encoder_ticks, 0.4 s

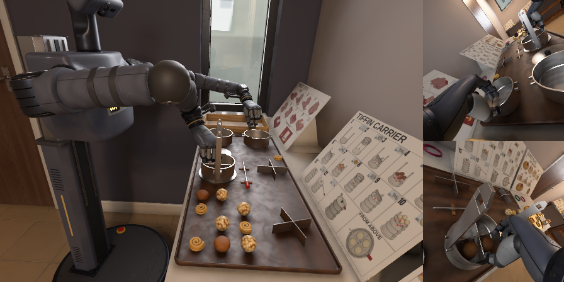R joints 99 3 -111 107 68 -98 142, 454 5 64, 2 -2 -100, 79 -61 3, 29, tips 15 16 124, 15 77 126, 6 43 74, -10 40 65, -22 39 59. L joints 71 64 -80 57 148 -67 -89, 591 413 79, 17 -33 -93, -43 82 -38, 20, tips 15 -29 125, 24 -64 125, 6 -65 125, -10 -40 66, -21 -39 60. Torso joints 628. Base. Camera 574 -708 454, -15 91 -39, 98 18 3
3173,2084,782,3270,2827,929,3669,29,15,16,124,15,77,126,6,43,74,-10,40,65,-22,39,59,2854,2775,1139,2698,3728,1285,1041,20,15,-29,125,24,-64,125,6,-65,125,-10,-40,66,-21,-39,60,628,0,0,2048

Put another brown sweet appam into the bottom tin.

3224,2100,834,3284,2879,897,3639,30,16,15,124,15,77,126,6,43,74,-10,40,66,-22,39,59,2855,2775,1139,2699,3728,1285,1041,20,15,-29,125,24,-65,125,6,-65,125,-10,-41,65,-21,-39,60,628,0,0,2048
